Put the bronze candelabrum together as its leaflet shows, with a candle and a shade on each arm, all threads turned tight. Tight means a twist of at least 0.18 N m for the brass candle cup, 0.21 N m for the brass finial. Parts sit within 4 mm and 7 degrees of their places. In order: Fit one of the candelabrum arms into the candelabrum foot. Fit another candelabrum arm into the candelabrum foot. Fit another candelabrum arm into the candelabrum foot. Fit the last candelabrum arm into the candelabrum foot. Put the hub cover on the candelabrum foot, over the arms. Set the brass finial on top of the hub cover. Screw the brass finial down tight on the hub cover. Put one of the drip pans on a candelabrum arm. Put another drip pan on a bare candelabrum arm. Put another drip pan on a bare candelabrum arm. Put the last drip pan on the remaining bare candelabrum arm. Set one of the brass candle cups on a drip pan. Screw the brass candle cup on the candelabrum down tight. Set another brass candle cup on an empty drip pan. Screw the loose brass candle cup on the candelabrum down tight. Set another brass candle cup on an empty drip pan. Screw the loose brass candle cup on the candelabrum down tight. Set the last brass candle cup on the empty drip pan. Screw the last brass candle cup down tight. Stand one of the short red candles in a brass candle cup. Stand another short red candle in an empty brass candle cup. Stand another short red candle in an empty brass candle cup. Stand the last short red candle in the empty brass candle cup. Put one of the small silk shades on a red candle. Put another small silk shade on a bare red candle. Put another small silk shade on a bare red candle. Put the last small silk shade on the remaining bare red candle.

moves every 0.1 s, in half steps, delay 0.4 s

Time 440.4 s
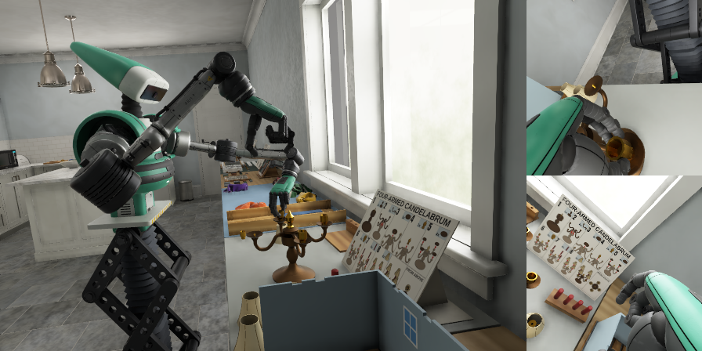C509 R503520449500600500598500522040t515509617i515585618m506543574r490540566l478539559e424524407 L509586556500600499576501565022t515473624i524435625m507436625r490458556l478458551e460530611

L500500500502506499500t499501500i500498500m500498500
Lt499502500i500497500m500497500
L500500500t499504500i500495500m500494500l500501501
Lt500504500i500495500m500494500r500501502l501502503
Li500496500r500501506l501502505
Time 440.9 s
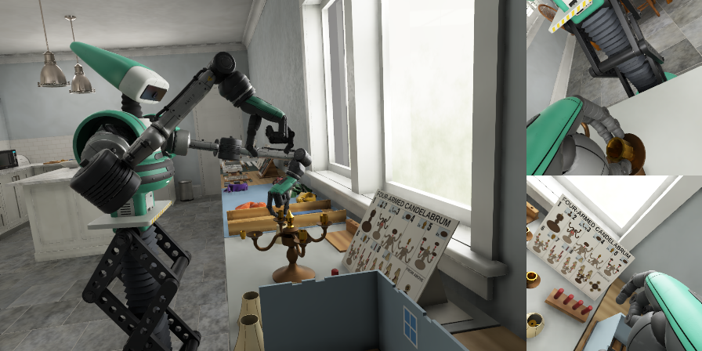C509 R503520449500600500598500522040t515509617i515585618m506543574r490540566l478539559e424524407 L509586556500600500593500537026t516475625i524434626m507434625r490459557l478458551e463528603

Lt500501500r500500504
L501500502500494500500r500500503
L504500502500486500500r500500502l500500502
L504500502500454500500r500500502
L501500502500416500500r500500502l500500502
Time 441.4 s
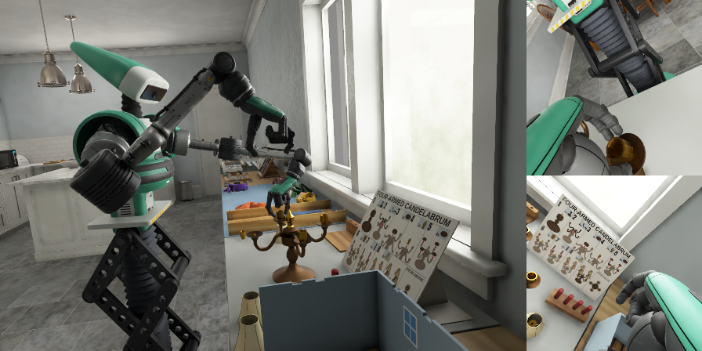C509 R503520449500600500598500522040t515509617i515585618m506543574r490540566l478539559e424524407 L509586556500600500593500537036t515479625i524428626m507428625r490460562l479461555e463528603

L499500503500392500500r500500502l500500502e453516603
L498498504499386498500r500500502
L497498502499386498500
L497498499497388499500e437496589
L499498498497392499500
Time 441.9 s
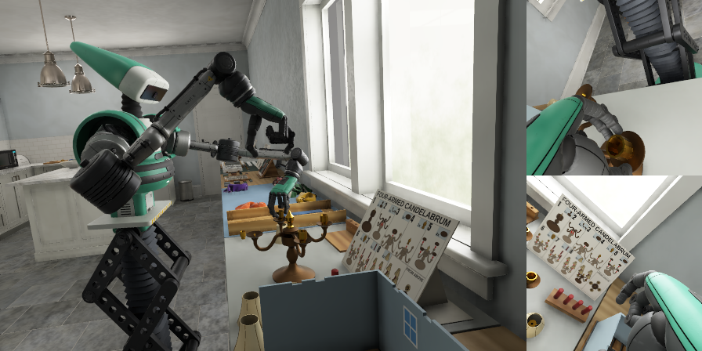C509 R503520449500600500598500522040t515509617i515585618m506543574r490540566l478539559e424524407 L510587556500600501562499578036t515479625i524428626m507427625r490460565l478461558e458531616

L499498498497400499500
L497498499497406499500
L497500499500408500500e472498526
L496500498500410500500e477530508
L498500497500402500500e482558490
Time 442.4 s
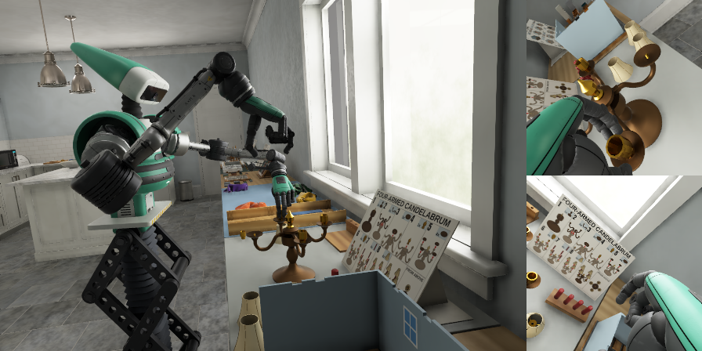C509 R503520449500600500598500522040t515509617i515585618m506543574r490540566l478539559e424524407 L510587557500600501470499595037t515479625i524428626m507427625r490460566l478461559e443530636

L499500498500392500500
L502498499502386499500
L503498501502388499500t500497500i500503500m500503500
L502500499502396499500t500494500i500506500m500505500
L500500500502410499500m500505500
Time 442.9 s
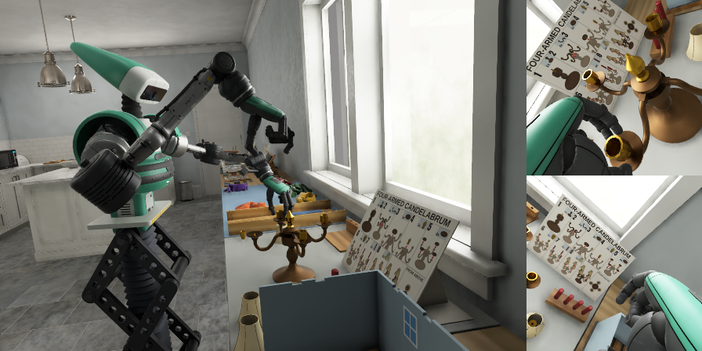C509 R503520449500600500598500522040t515509617i515585618m506543574r490540566l478539559e424524407 L509587556499600500408499539037t515479625i524428626m507427625r490460566l478461559e438537637

L498502501503436501500t500495500i500506500m500505500
L498502501501466502500t500498499i500501499m500501499
L498500501501492502500t501493498i500503499m500502499r500500499l501500499
L498500501501512502500t501487496i499505498m499505497r500500497l501500497e501490509
L500500500501550502500t502484496i499507498m499507498
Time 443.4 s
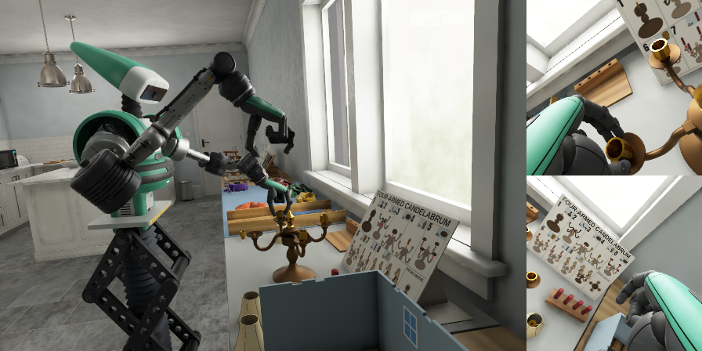C509 R503520449500600500598500522040t515509617i515585618m506543574r490540566l478539559e424524407 L509586556501600499409501459025t515474625i524434626m507433625r490460566l478461559e446546623

L501500502501586502500i499507498r500500497l500500497
L499500503500608500500t501485496i499507498r500500497
L498500501499614498500r500500497l500499498e462456566
L498500501497612499500i499508498r500500497l501499498
L500500500498610501500t500486496r500499497l501499498e495442532
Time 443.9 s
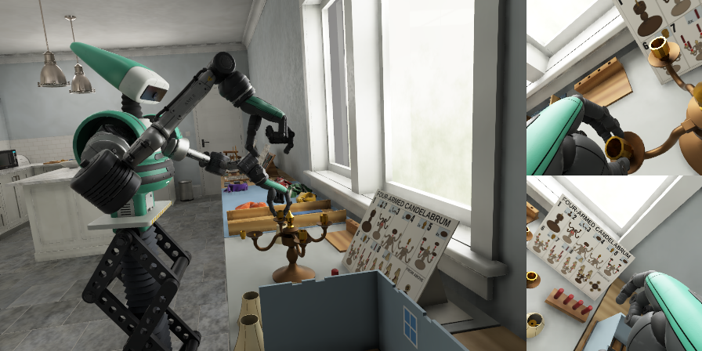C509 R503520449500600500598500522040t515509617i515585618m506543574r490540566l478539559e424524407 L509587556499600500401499485021t516472624i524435625m506435624r490460563l479461556e444543628

L500500500498602501500e512442514
L501498502497594499500m501506497r500499498l500499498
L503500501497594499500
L503500501498598501500
L502500499498602501500t500486496r499499499l499499499
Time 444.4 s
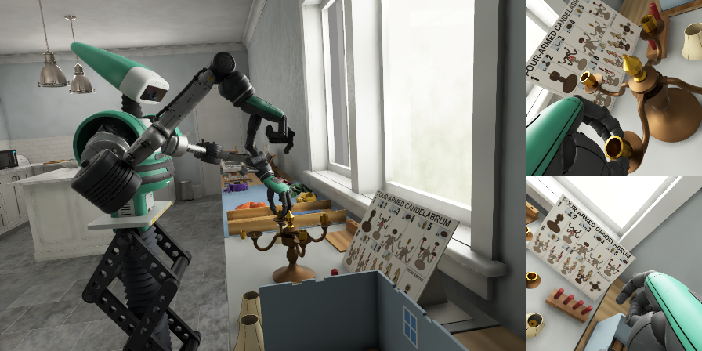C509 R503520449500600500598500522040t515509617i515585618m506543574r490540566l478539559e424524407 L509587556500600501432499573021t515471624i524435625m505435625r490460558l479459553e440530639

L502500499498608501500
L500500500500612500500e562500419
L500500500500614500500r500498499
L500500500501612502500
L499500498501602502500
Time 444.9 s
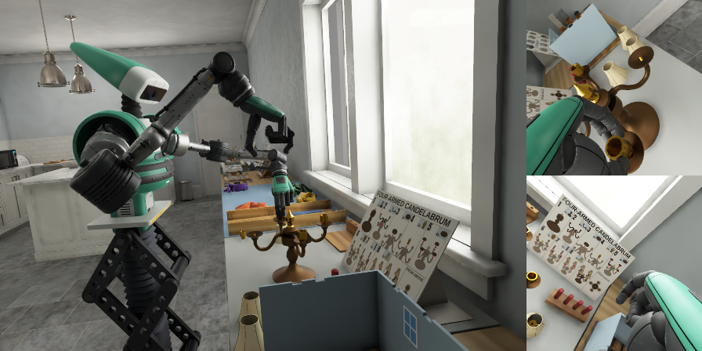C509 R503520449500600500598500522040t515509617i515585618m506543574r490540566l478539559e424524407 L509587556500600500514500599021t515471624i524435625m507435624r490458556l478458551e449532629

L499498498501584502500t500490498i499506499m500505499
L499498498501556502500t500497500i500502500m500501500
L499500498503530501500t500501500i500499500m500499500r500501500
L498500501502512499500i500499500m500498500
L498500501500504500500t499501500i500498500m500498500
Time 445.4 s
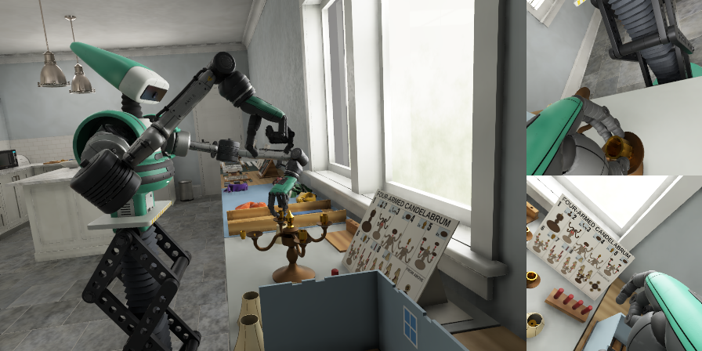C509 R503520449500600500598500522040t515509617i515585618m506543574r490540566l478539559e424524407 L509587556500600499587500550022t515471624i524435625m507434624r490457556l478458551e462530606

Lt500502500i500497500m500498500
Lt500504500i500496500m500496500
Lm500498500
Lt500503500i500498500m500498500r500500503l501502502
Lr500501504l500501503
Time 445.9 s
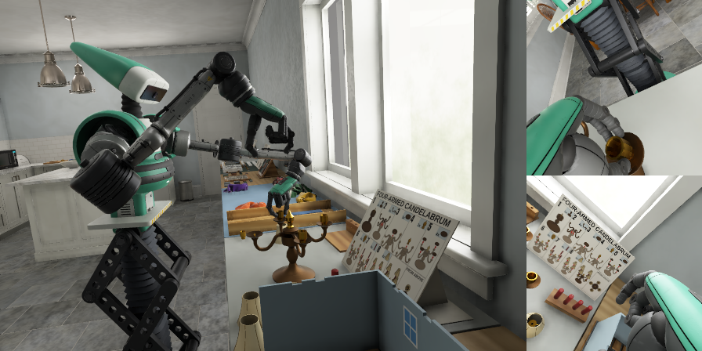C509 R503520449500600500598500522040t515509617i515585618m506543574r490540566l478539559e424524407 L509587556500600500593500537027t515474624i524432625m507432625r490458556l478458551e463529603

L500498500500494500500i500499500m500499500r500502507l500501504e501494504
L502498499500478500500t500501500r500500504l501503504e498496518
L502500499500442500500r500500504l501502504
L499502503500410500500r500500502l501501504
L501498504500394500500r500500502
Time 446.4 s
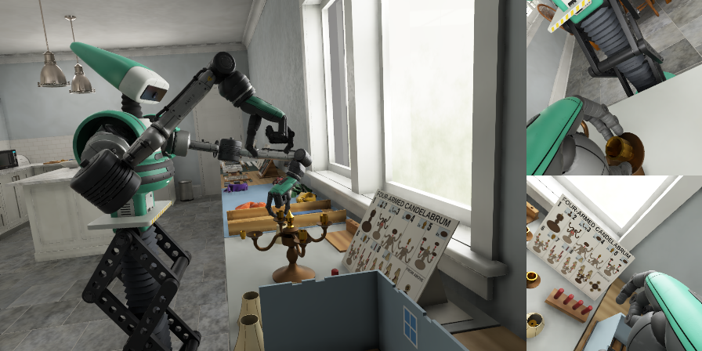C509 R503520449500600500598500522040t515509617i515585618m506543574r490540566l478539559e424524407 L509587556500600500592500539034t515478624i524429625m507429625r490459560l478459554e463529603

L498498504500390500500r500500502e443508599
L498498501499390498500l500500501
L497498499499392498500r500501501
L497498499497396499500e445488570
L499498498497398499500
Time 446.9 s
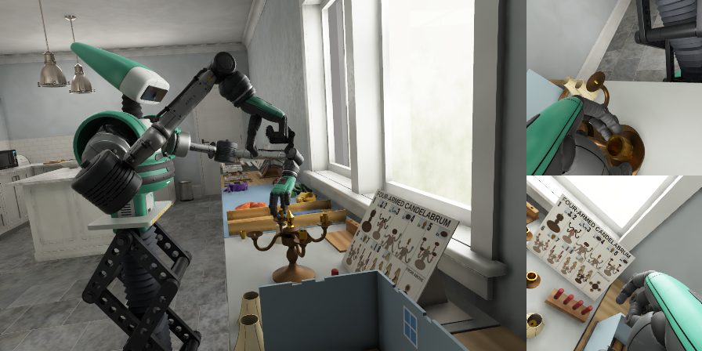C509 R503520449500600500598500522040t515509617i515585618m506543574r490540566l478539559e424524407 L510587556500600501542499591035t515478624i524428625m507428625r490459565l479461559e454532622

L500498500499404498500
L497500499499408498500e470506524
L496498498499406498500e473544506
L498500497500398500500e482564488
L500500500500392500500
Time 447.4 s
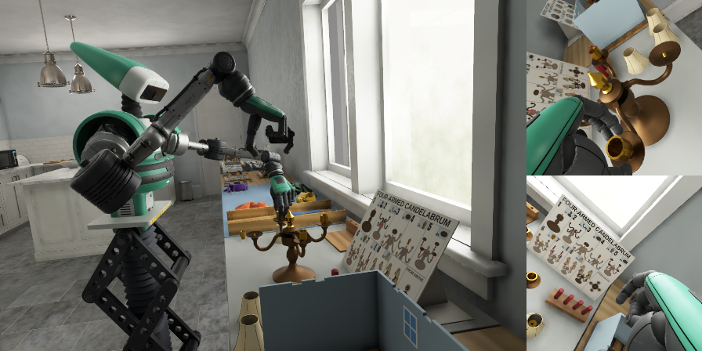C509 R503520449500600500598500522040t515509617i515585618m506543574r490540566l478539559e424524407 L509587556500600501453499588035t515478624i524428625m507428625r490460566l478461560e442529638

L503498501500390500500
L503500501502396499500t500495500i500505500m500504500
L502500499502404499500
L500500500503426501500i499505500m500504500
L498500501501454502500t500496500i499504500m500504500
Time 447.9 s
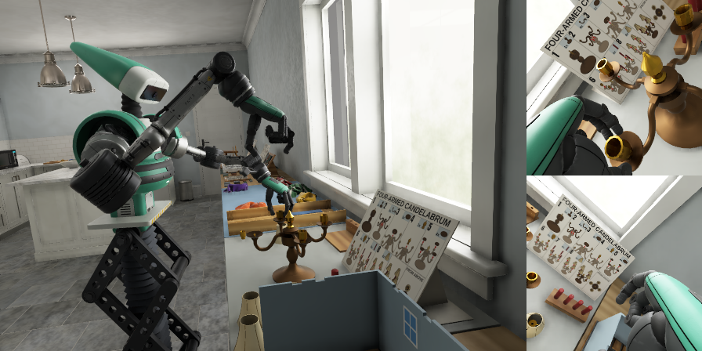C509 R503520449500600500598500522040t515509617i515585618m506543574r490540566l478539559e424524407 L509586556500600499402500518035t515478624i524428625m507428625r490460566l478461560e440540634

Lt500499500i500501500m500499500
L498502501501502502500t500495498i500502499m499501499r500500499l500500499
L498502501503532501500t501489497i499505498m499505498r500500497l501500498e493484526
L498502501501572502500t501484496i499508498m499507498l501499497
L499500503500598500500t501486496i499508498m500506498r500500497
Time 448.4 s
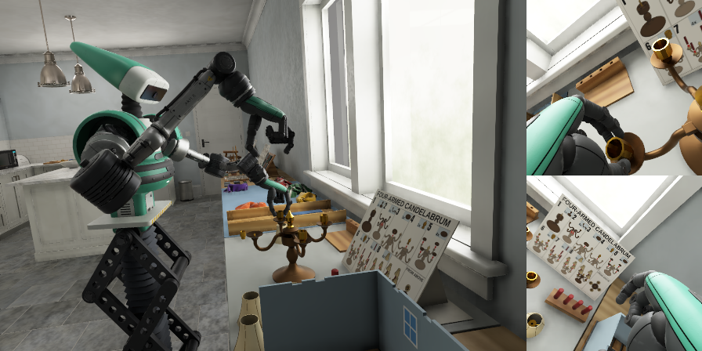C509 R503520449500600500598500522040t515509617i515585618m506543574r490540566l478539559e424524407 L509586556501600499407500464025t515474625i524434626m507433625r490460566l478461560e445547623

L499500503498608501500t500485496i499508498m500506498r500500497l501499497
L499500503498606501500t500486496r500500497
L501500502497602499500r500500497l500500498e488460529
L501500502497598499500r500500497l500500498
L501498502497594499500
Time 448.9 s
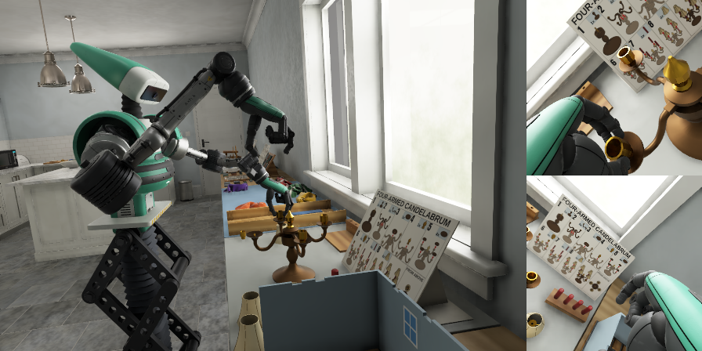C509 R503520449500600500598500522040t515509617i515585618m506543574r490540566l478539559e424524407 L509587556500600501403499525021t516471624i524435625m506434624r490460562l479460556e439540635

L503500501499594498500t499486496r500499498l500499498
L503500501500600500500
L503500501498606501500
L504500499498610501500r499499499l500499499
L503500498498612501500e563494421
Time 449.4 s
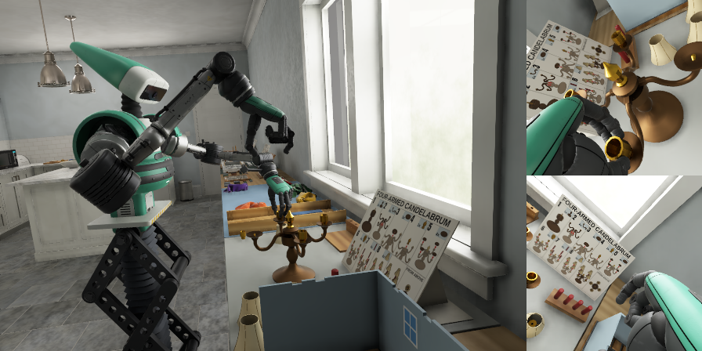C509 R503520449500600500598500522040t515509617i515585618m506543574r490540566l478539559e424524407 L509587556500600501456499590021t516471624i524435625m506434624r490460558l479460553e440534637

L502500499498612501500
L501500497500610500500i499508498r500499499e561476407
L501500497500600500500
L501498497500588500500t499489497i499506498m500505499
L501498497501564502500t499496499i499503499m500502499
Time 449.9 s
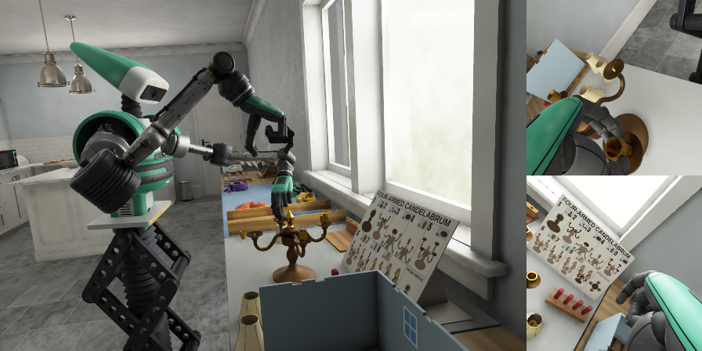C509 R503520449500600500598500522040t515509617i515585618m506543574r490540566l478539559e424524407 L509587557500600500549500587021t516471624i524435625m506434624r490458557l478458551e454535620

L501498497501536502500t500501500i500499500m500499500r500501500
L501500497500516500500t500501500i500499500
L499500498t499501500i500498500m500498500
Lt499502500i500498500m500498500
Lt499503500i500497500m500497500
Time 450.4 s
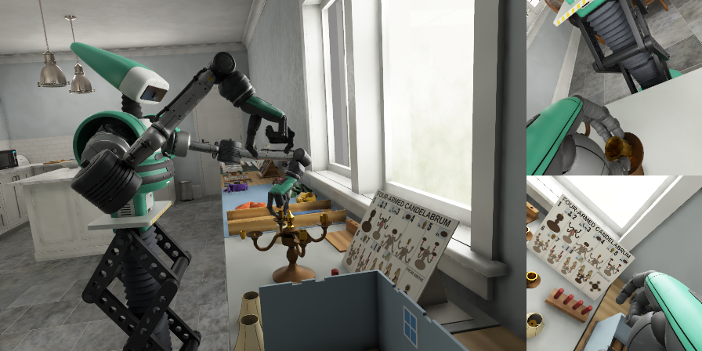C509 R503520449500600500598500522040t515509617i515585618m506543574r490540566l478539559e424524407 L509587556500600500592500540023t517472624i524434625m506434624r490458556l478458551e463531603

Lt499503500
Li500497500r500501502l500501501
L500500500500494500500t499502500m500498500r500501504l501503503
L502500499500484500500r500499505l501502505
L500500500500452500500t500502500i500499500m500499501r500500506l500501503e487502542
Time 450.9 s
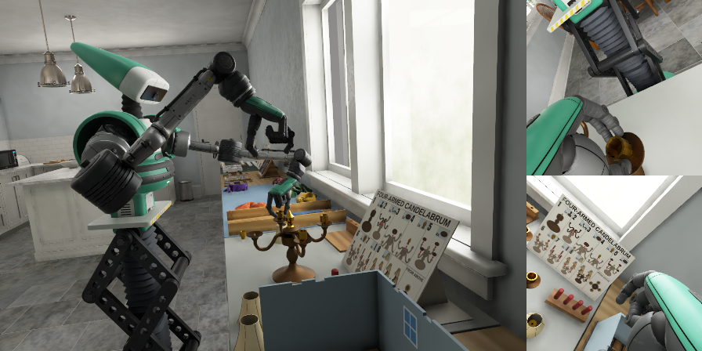C509 R503520449500600500598500522040t515509617i515585618m506543574r490540566l478539559e424524407 L509587556500600500593500537031t516476624i524430625m506430624r490459556l478458551e463530603

L500500500500416500500t500501500m500499501l500500502
L499498503500396500500r500501503l500500502
L498498504498392501500r500500502
L498498504497392499500r500500502l500500502e440508594
L498498501499392498500
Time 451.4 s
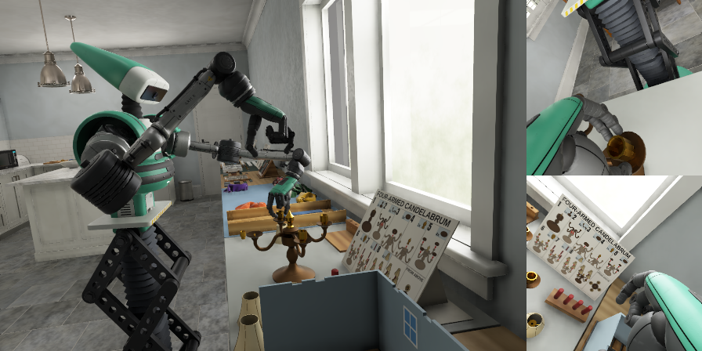C509 R503520449500600500598500522040t515509617i515585618m506543574r490540566l478539559e424524407 L510587556500600501576499565035t515478624i524428625m506428625r490459564l478461556e460531610

L499498498499394498500l501500502
L499498498497396499500
L497498499497400499500
L497498499497406499500e467504529
L496500498500406500500e473532510
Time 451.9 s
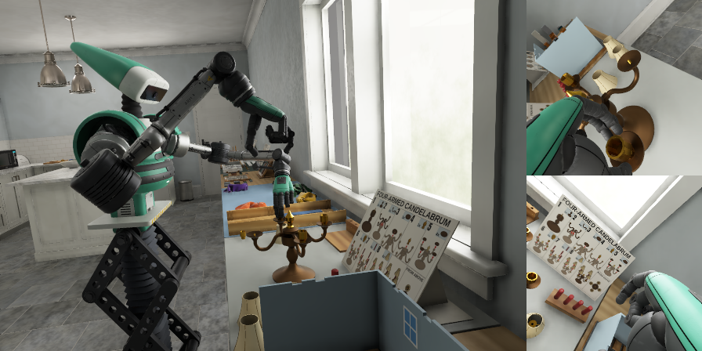C509 R503520449500600500598500522040t515509617i515585618m506543574r490540566l478539559e424524407 L509587556500600501491499600035t515478624i524428625m506428625r490460566l478461559e446533632

L499500498500402500500
L502498499500396500500
L502498499502394499500
L500500500502392499500
L500500500502392499500
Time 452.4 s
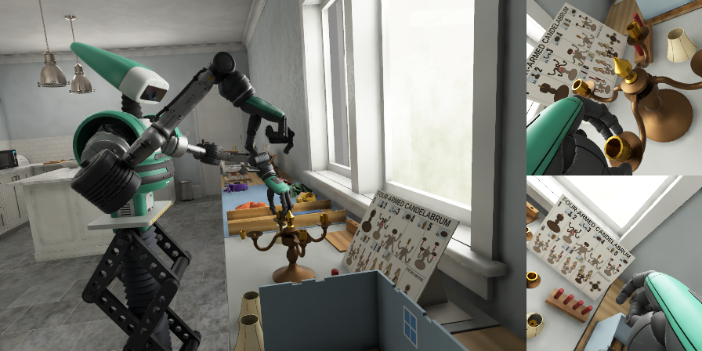C509 R503520449500600500598500522040t515509617i515585618m506543574r490540566l478539559e424524407 L509587556499600500418499557035t515478624i524428625m506428625r490460566l479461559e438537638

L500500500503396501500t500496500i500505500m500505500e546526424
L500500500503404501500
L500498500503424501500t500496500i500505500m500505500
L497500499501452502500t500497500i500505500m500505500
Lt500497500
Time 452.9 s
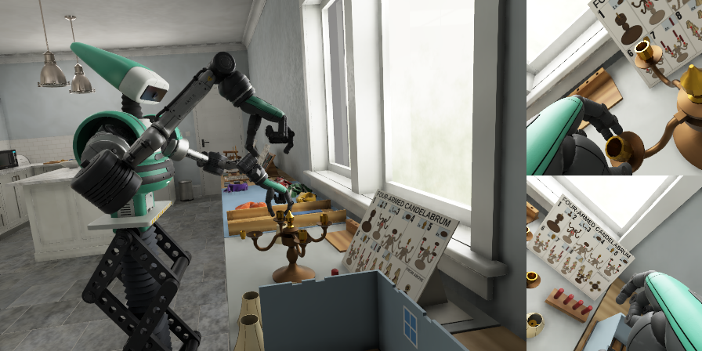C509 R503520449500600500598500522040t515509617i515585618m506543574r490540566l478539559e424524407 L509587556500600499406500467034t515478624i524429625m506429625r490460566l479461559e445546625

L498500501501502502500t500497500m500501499
L497500499501528502500t500498500m500502499
L499502498501564502500t500492498i499505499m500506498r500500498l500500498e481476555
L500500500500590500500t501487496i499508497m500509497r500500497
L498500501500602500500t501486496r500500497l501500497
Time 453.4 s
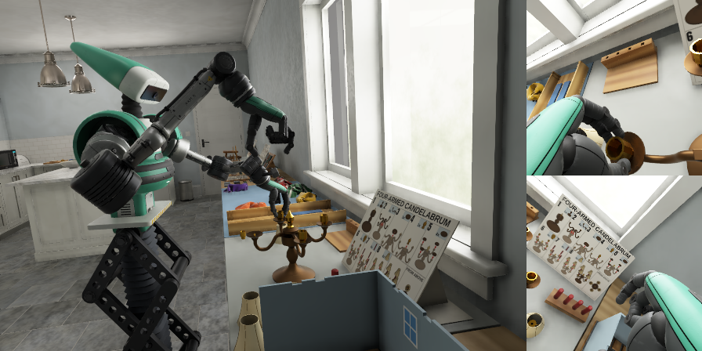C509 R503520449500600500598500522040t515509617i515585618m506543574r490540566l478539559e424524407 L509587556500600500424500436024t516473624i524435626m506434626r490460566l479461559e449549615

L497500499498604501500t500487496i499506498r500500497
L497498499498604501500r500500497l501500498e464460562
L497498499497602499500i498507498r500500497l500500498
L498498501497600499500r500500497l500500498
L500500500497596499500e500470514
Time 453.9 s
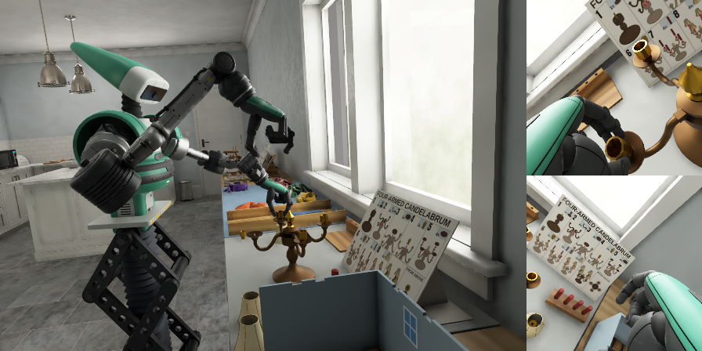C509 R503520449500600500598500522040t515509617i515585618m506543574r490540566l478539559e424524407 L509587556499600501400499505021t516471624i524436625m506435625r490460563l479461556e441542632

L500500500498594501500t501486496i499508498m500508497r500499497l500499498
L500498500498594501500
L502498499500598500500
L502500499499602498500t500486496r499499499l500499499
L502498499498604501500
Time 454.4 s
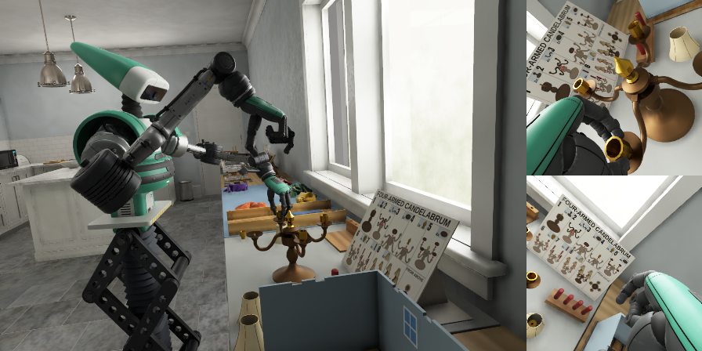C509 R503520449500600500598500522040t515509617i515585618m506543574r490540566l478539559e424524407 L509587556500600501440499580021t516472624i523436625m506435625r491460559l479460553e439533638

L500498500498602501500
L499500498500596500500t498486496r500499499l500499499e554492426
L499500498500584500500t498490498i499505499m500504499
L499498498500556500500t499497500i500502500m500501500l500501500
L497498499502530499500t498500500i500499500m500499500r500501501l500501501
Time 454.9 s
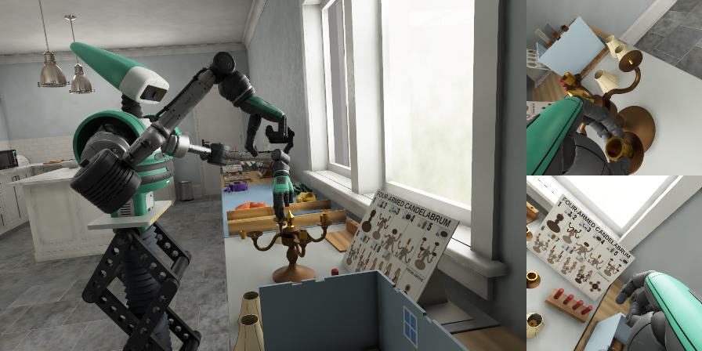C509 R503520449500600500598500522040t515509617i515585618m506543574r490540566l478539559e424524407 L509587556500600500525500597021t518472624i524436625m506436625r490458557l478459552e450535625

L498500501502512499500t497501500m500498500
Lt497501500i500498500m500497500
Lt498502500i500497500m500497500
Lt498504500i500495500m500494500r500500502l501500501
Lt498505500i500495500l501502503
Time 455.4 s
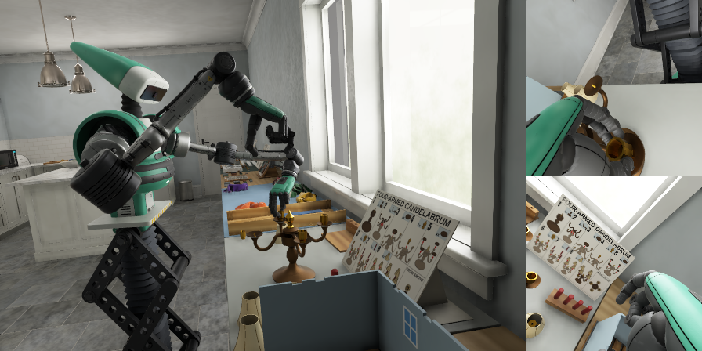C509 R503520449500600500598500522040t515509617i515585618m506543574r490540566l478539559e424524407 L509587556500600499564500577024t519474624i524434625m506435625r490459557l478459552e457533615

Lt498503500r500501506l501502505
Lt499501500
L501498502500494500500m501499500r500500502l500500503
L502500503500480500500t499500500r500500502
L501500504501446502500r500500502l500500502
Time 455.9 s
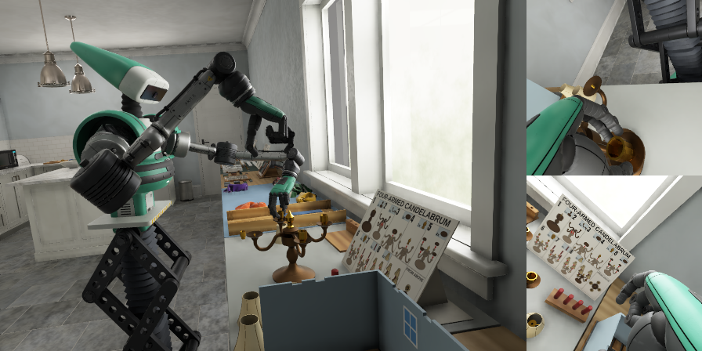C509 R503520449500600500598500522040t515509617i515585618m506543574r490540566l478539559e424524407 L509587556500600500564500577035t516479624i524428626m506429625r490459560l479461555e457533615

L499500503500414500500e453506574
L497500502500400500500r500500502
L497498502500398500500
L497498499500396500500
L497500499499398498500
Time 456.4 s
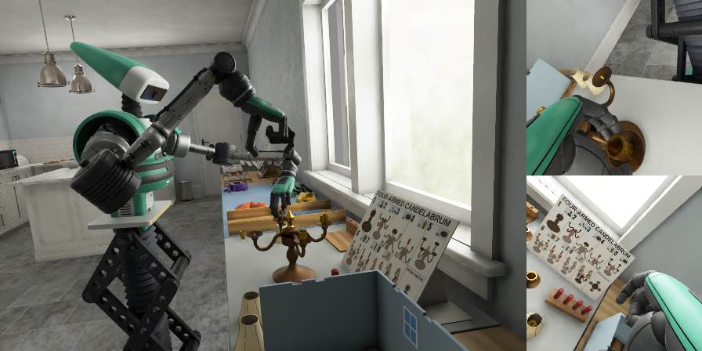C509 R503520449500600500598500522040t515509617i515585618m506543574r490540566l478539559e424524407 L510587556500600501534499594036t515479624i524428626m507428625r490460565l478461559e452535623

L498500497497402499500
L498498497497406499500e469524515
L496500498500404500500
L498500501500398500500
L502498499502396499500
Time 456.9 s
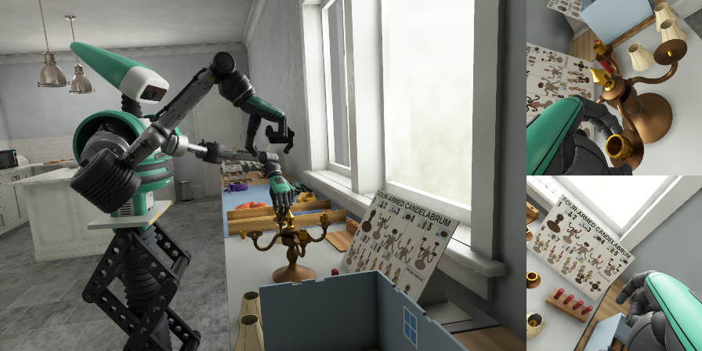C509 R503520449500600500598500522040t515509617i515585618m506543574r490540566l478539559e424524407 L509587557500600501447499585036t515479624i524428626m507428625r490460566l478461559e439533638

L502498499502396499500
L502500499502396499500
L500502500501396502500t500497500i500503500m500502500e544532428
L500500500501402502500t500492500i500508500m500508500
L500500500503412501500t500488500i500512500m500512500
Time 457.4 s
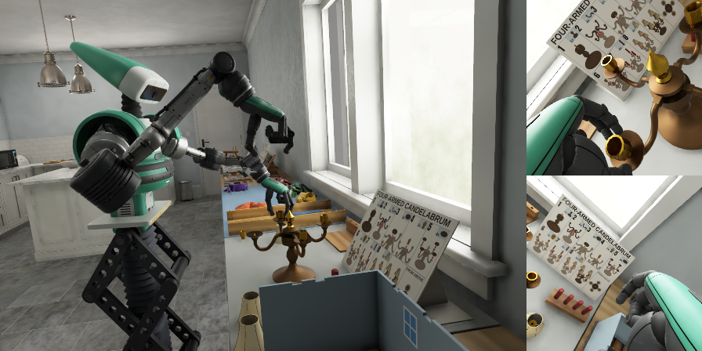C509 R503520449500600500598500522040t515509617i515585618m506543574r490540566l478539559e424524407 L509587557500600500401500512036t515479624i524428626m507428625r490460566l478461559e439542633

L498500501504438502500t500493499i500504499m499503499r500500499
L498500501504466502500t502484495i499506497m499505497r500500497l501499498
L498502501501486502500t505473489i498510495m499510494
Lt505472489i497513496m500512495r500500497l501500497
Lt505472489i497515495m500513495r500500497l500500498
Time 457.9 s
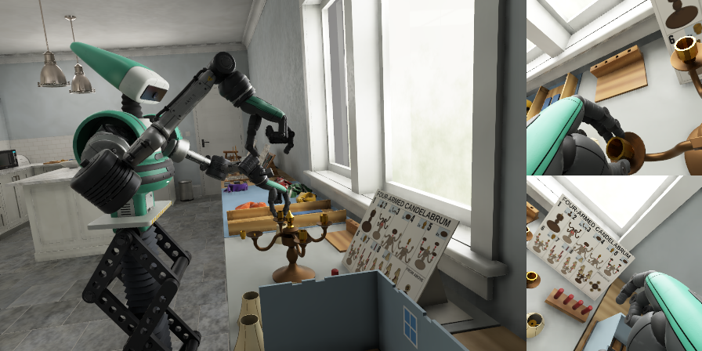C509 R503520449500600500598500522040t515509617i515585618m506543574r490540566l478539559e424524407 L509587556501600499421500438023t514473625i524436626m507434626r490460566l478461559e448550616

L501498502501502502500r500500497l500500498
L501498502501530502500i498516495r500500497l500499498e495484529
L498500501500564500500r500500497l501499498
L498500501500584500500
L497500499500588500500t501472489r500499498l500499498
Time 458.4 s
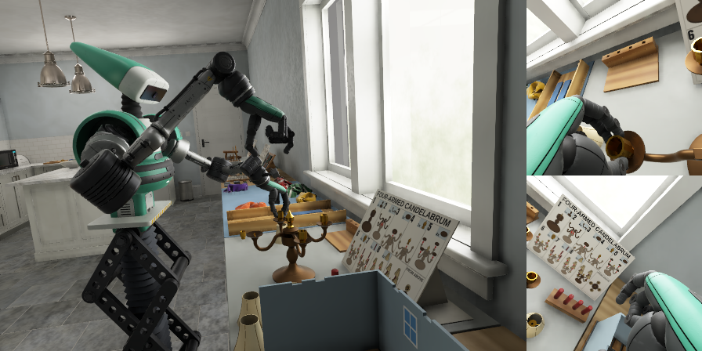C509 R503520449500600500598500522040t515509617i515585618m506543574r490540566l478539559e424524407 L509587556500600500425500434020t514470624i524435625m506435624r490460561l479460556e449550614

L498500497498588501500e465466566
L498500494497586499500t498472489i497518494m500509496r499499498l500500498
L497498492497560499500t496472489l500499498
Lt497478492i498515495m500506497r500499499l500499499
L496498491498504501500t498491498i500506499m500502499r500500501l500500501
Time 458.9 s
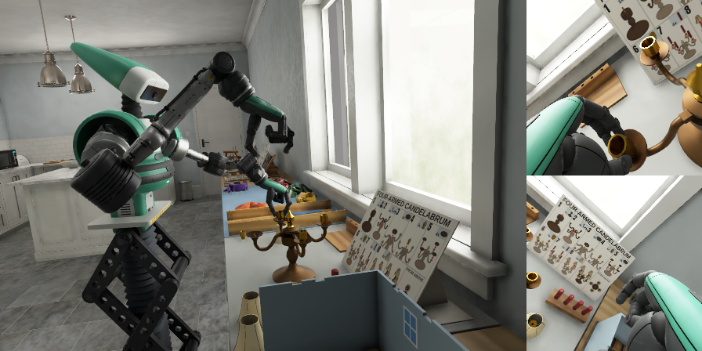C509 R503520450500600500598500522040t515509617i515585618m506543574r490540566l478539559e424524407 L509587558500600501400500495019t520470624i524433625m506438624r490459558l479459552e442543631

L496500491500496500500t499501500i501500500m500499500
L496500491500496500500t499501500i501499500m501498500
Lt499502500i500499500m501497500
Lt500502500i500499500m501496501
Lt500505500i500496500m500495500r500500501l501500501
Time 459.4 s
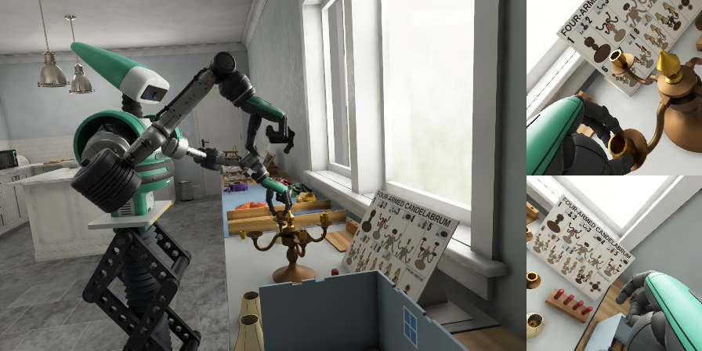C509 R503520449500600500598500522040t515509617i515585618m506543574r490540566l478539559e424524407 L509587558501600500402500519021t521471624i524432626m505439624r490459557l478459552e439540635

Lt497506500m501493500r500501504l500500502
Lt496504500m501493500r500501504l500502505
L500500500500498500500t496502500i499500500m501495501r500502503
L501500502500492500500t497501500m500499501r500500502l500500503
L501500502500484500500r500500502l501500502
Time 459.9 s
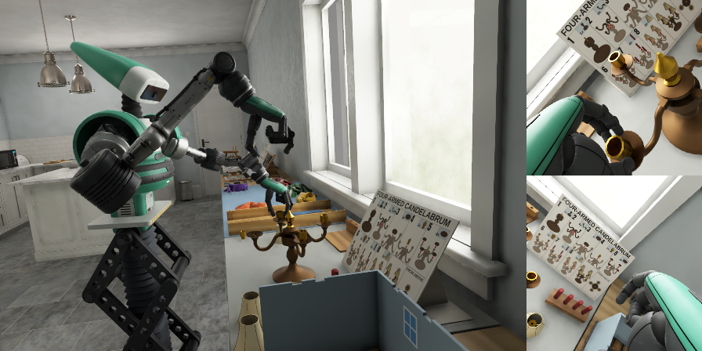C509 R503520449500600500598500522040t515509617i515585618m506543574r490540566l478539559e424524407 L509587556500600500402500519032t520476624i524428626m506431624r490459559l478459553e439541634

L501500502500466500500r500500502
L500500500500446500500r500500502
L500500500500434500500r500500502l500501501e530520454
L500500500501430502500t500499500i500503500m500502500r500499502
L502498499501426502500t500493500i500509500m500508500l500500501
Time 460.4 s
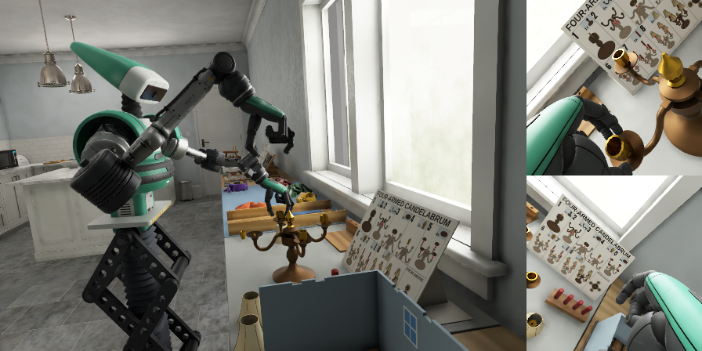C509 R503520449500600500598500522040t515509617i515585618m506543574r490540566l478539559e424524407 L509587557500600500400500506036t515478624i523428626m506427625r490460564l479460558e440542633

L501498497502424499500t500489500i500512500m500512500
L499500498502440499500t500490500i500506499m500507500
L497500499501466502500t500501500i500503499m500501500
L498502501501486502500t503490497i499508497m500505497r500500499l500500499
Lt504479493i498514496m499511495r500500497l501500497
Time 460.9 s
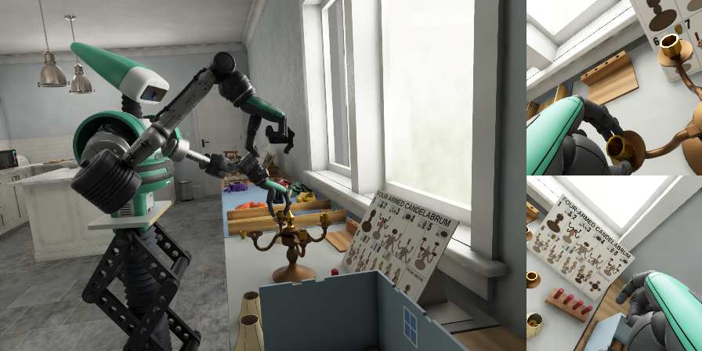C509 R503520449500600500598500522040t515509617i515585618m506543574r490540566l478539559e424524407 L509587557500600499416500446024t515473624i524434626m506435626r490460566l479461560e447548619

L498500501t505470488i497518494m499515493
L498498501500504500500r500500497l501500497
L500500500500530500500t505473490r500500497e492486532
L500500500500564500500t505480494i497514496m500510497r500500497l500500498
L497500499500584500500t504478493i497515495m500510496r500500497l500500498
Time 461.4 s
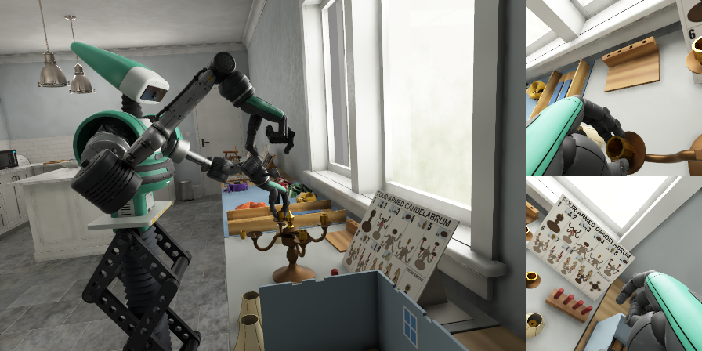C509 R503520449500600500598500522040t515509617i515585618m506543574r490540566l478539559e424524407 L509587557500600500425500433020t514471624i524436626m506436625r490460564l479461557e449550614

L497500499498588501500t502477492i498516495r500500497l500499498
L496500498498588501500t498475491i498518494m500509496l500499498
L497498495498584501500t494474490i498520493m500509496r500499498l500499498e470466556
L496498493499558498500t490475490r500499498l500499498
L496498493497528499500t493481494i498517495m501506498
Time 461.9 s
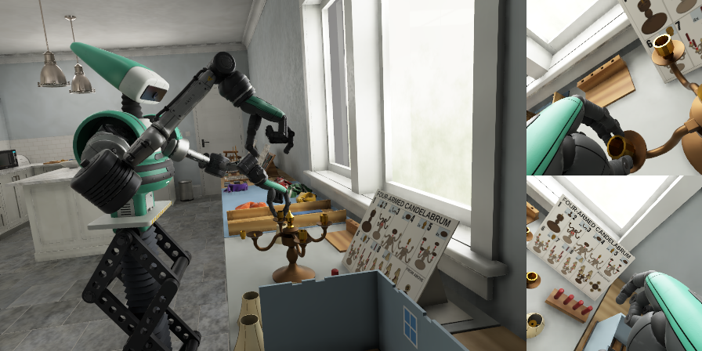C509 R503520450500600500598500522040t515509617i515585618m506543574r490540566l478539559e424524407 L509587557500600500402500480019t523471624i523435626m505439624r490460559l479460554e443545627

L495498492498506501500t495493498i499507498m501502499r500500501l500500501
L495498492498496501500t499501500i499500500m500499500r500501501
Lt498502500i500499500m500498500
L497500492498498501500t498502500i500499500m500497500
Lt499502500i500499500m500497500
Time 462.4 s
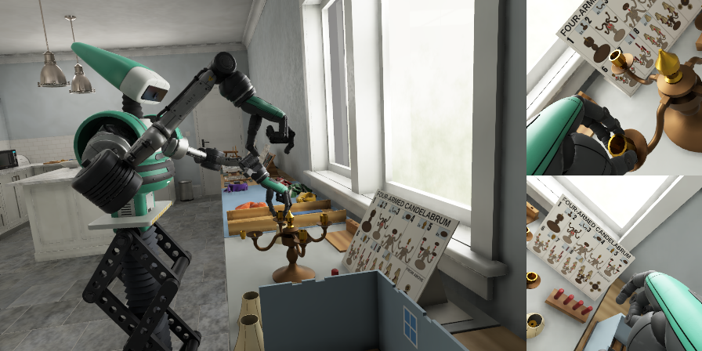C509 R503520449500600500598500522040t515509617i515585618m506543574r490540566l478539559e424524407 L509587558500600500402500520017t528469623i524433626m505441624r491459557l478459552e439540635

Lt498505500i500495499m500493500r500500501l500501501
L497500495500500500500t494507501i500494499m501489501r500500502l500500502
L498500497t492505501i500497499m502490500r499499504l500500502
L500500500500498500500t492503501m502495501r500500504l500500502
L501500502500492500500i500501500m501500500r500500504
